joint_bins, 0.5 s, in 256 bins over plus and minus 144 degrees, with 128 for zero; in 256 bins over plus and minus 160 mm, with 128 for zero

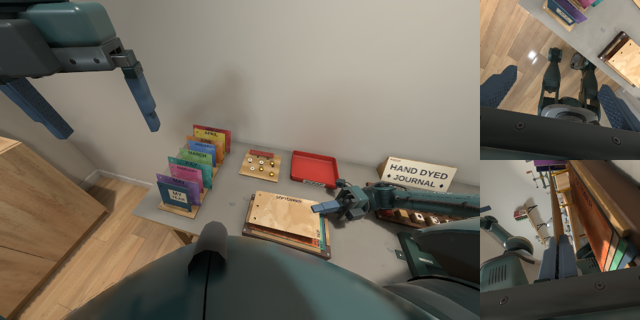R joints 55 81 -104 98 -2 70 -46, 290 -258 93, -2 100 -9, -4 -9 -100, 1. L joints 139 42 -100 114 -47 97 -109, 321 145 400, 0 0 -100, 0 -100 0, 110. Torso joints 399. Base. Head -8 47. Camera 109 -11 528, 68 -10 -73, -14 -99 0

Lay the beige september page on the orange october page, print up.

130 129 128 130 124 124 134 0 128 128 128 128 128 128 128 255 128 128 128 128 128 128
